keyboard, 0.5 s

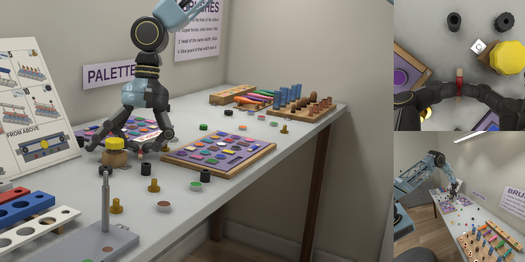R -113 365 1023, -3 97 -23, -99 -6 -11, 5, tips 0 -15 158, 30 116 164, 0 13 160, -30 116 164. Camera 375, 2 29 96, 100 -6 0

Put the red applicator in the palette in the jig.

> d63 r59 w35 e12 j1 x3 middle 0 -1 0
